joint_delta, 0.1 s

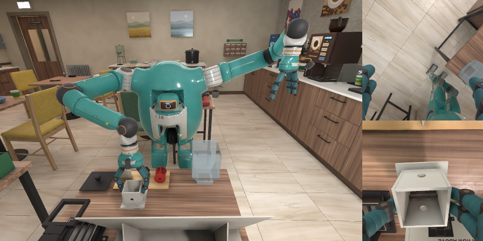R joints 90 47 -86 97 77 -71 -21, 506 -107 107, 19 0 -98, -6 100 -1, 59, tips 0 -38 145, 12 38 146, -12 38 147. L joints 107 120 -73 108 -66 109 -39, 283 494 404, 0 0 -100, 58 -82 0, 126, tips 0 75 145, 12 -74 147, -12 -74 147. Torso joints 475. Base. Camera 999 91 601, -91 -3 -41, -2 100 -2

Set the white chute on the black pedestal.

R528525518480548483450485t500519497i500485498m500485498 L500500499500500500500500 B500500500
